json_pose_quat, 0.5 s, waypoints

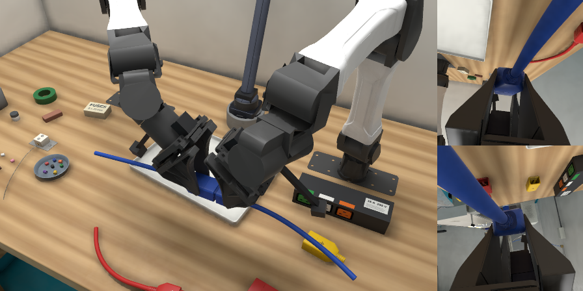R 366 67 148, 0 76 -65, -100 0 1, 34. L 368 136 148, -1 -65 -76, 100 -3 1, 33. Camera 774 314 666, -66 -34 -67, -45 89 -1
{"right": {"position": [0.366, 0.067, 0.148], "rotation": [0.294, -0.641, 0.644, 0.297], "gripper": 0.034}, "left": {"position": [0.368, 0.136, 0.148], "rotation": [0.242, 0.674, 0.653, -0.245], "gripper": 0.033}}

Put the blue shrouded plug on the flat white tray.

{"right": {"position": [0.343, -0.038, 0.103], "rotation": [0.132, -0.590, 0.771, 0.203], "gripper": 0.024}, "left": {"position": [0.352, 0.233, 0.125], "rotation": [0.112, 0.644, 0.746, -0.127], "gripper": 0.023}}
